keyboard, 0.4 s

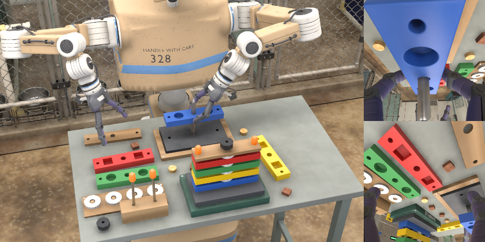R -230 1175 1383, 38 91 -15, 37 0 93, 126, tips 0 -74 146, 0 74 147. L 31 1196 1473, -57 81 -13, 22 1 -98, 43, tips 0 29 145, 0 -30 146. Base. Camera 2168, -1 64 77, 100 1 0

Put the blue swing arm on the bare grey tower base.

L> f53 x15
